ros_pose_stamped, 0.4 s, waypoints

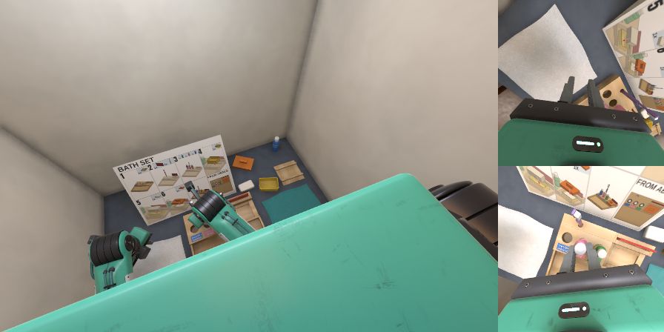R 417 43 167, 32 19 -93, 52 -86 0, 22. L 375 255 158, 21 0 -98, 70 -69 15, 26. Base. Head -21 57. Camera 117 -25 888, 51 -20 -84, -36 -93 0
right_pose: {position: {x: 0.4174, y: 0.0427, z: 0.1673}, orientation: {x: -0.946, y: -0.263, z: -0.183, w: 0.051}}
right_gripper: {position: 0.0218}
left_pose: {position: {x: 0.3750, y: 0.2550, z: 0.1578}, orientation: {x: 0.916, y: 0.389, z: 0.095, w: 0.042}}
left_gripper: {position: 0.0259}
base: {forward: 0.0000, left: 0.0000, turn_left: 0.000}
head: {pan: -0.370, tilt: 0.994}

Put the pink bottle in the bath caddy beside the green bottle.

right_pose: {position: {x: 0.4172, y: 0.0429, z: 0.1483}, orientation: {x: -0.946, y: -0.262, z: -0.184, w: 0.052}}
right_gripper: {position: 0.0000}
left_pose: {position: {x: 0.3750, y: 0.2549, z: 0.1577}, orientation: {x: 0.916, y: 0.389, z: 0.095, w: 0.042}}
